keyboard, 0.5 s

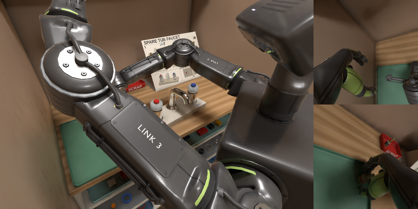R -196 476 644, 1 100 1, -26 0 97, 40, tips 15 19 124, 24 74 125, 6 74 125, -10 40 66, -21 39 60. L -263 147 522, 1 100 -1, 86 -2 -51, 68, tips 15 -5 125, 24 -89 125, 6 -89 125, -10 -40 66, -22 -39 59. Base. Camera 505, -1 57 82, 100 1 0

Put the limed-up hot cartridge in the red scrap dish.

R> f1
